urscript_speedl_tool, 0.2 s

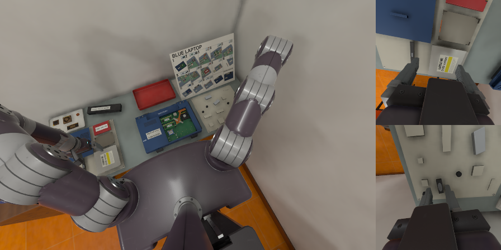R 319 813 498, 0 100 0, -50 0 86, 34. L -500 761 181, 1 100 0, 92 -1 40, 94. Base. Camera 862, 0 91 40, 100 0 0

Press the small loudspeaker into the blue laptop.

speedl(in_tool([0.000, 0.000, 0.000, 0.00, 0.00, 0.00]), a=5) # right
rq_move(163) # right
speedl(in_tool([0.000, 0.000, 0.000, 0.00, 0.00, 0.00]), a=5) # left
rq_move(0) # left
set_base([0.000, 0.000, 0.00])
